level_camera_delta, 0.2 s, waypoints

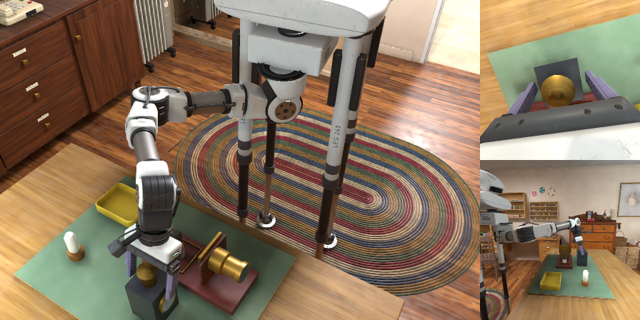R -190 832 540, -14 96 -22, -85 -1 52, 94. Base. Camera 946, 0 67 74, 100 0 0

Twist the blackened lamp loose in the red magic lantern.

R503480505500500500500 B500500500
